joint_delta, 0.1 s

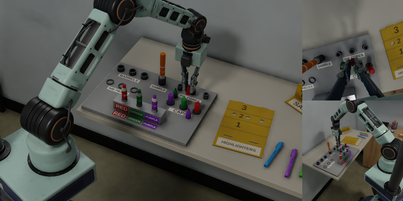R joints -8 47 -11 79 10 54 -25, 622 3 79, 1 0 -100, 32 -95 0, 14. Torso joints 361. Base. Camera -453 -878 1270, 52 52 -67, 71 -70 0

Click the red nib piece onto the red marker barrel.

R471432495564490506521493 B500500500
